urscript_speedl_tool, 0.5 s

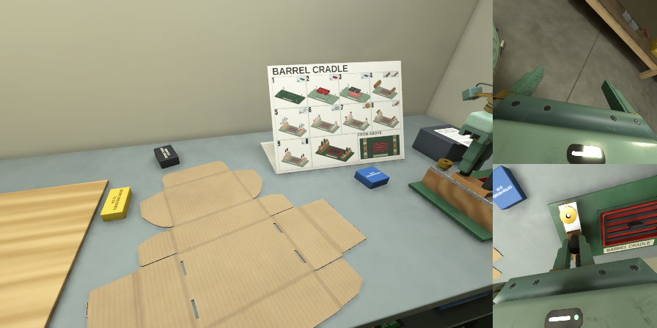R 496 281 407, 1 100 0, 97 -1 24, 17. L -285 855 -417, 29 51 -81, -82 -31 -48, 110. Base. Head -14 34. Camera 1239, 0 56 83, 100 0 0

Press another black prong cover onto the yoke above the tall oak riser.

speedl(in_tool([0.000, -0.001, 0.013, 0.01, 0.01, 0.00]), a=5) # right
rq_move(254) # right
speedl(in_tool([0.000, 0.000, 0.000, 0.00, 0.00, 0.00]), a=5) # left
rq_move(0) # left
set_base([0.000, 0.000, 0.000])
set_head([0.00, 0.00])
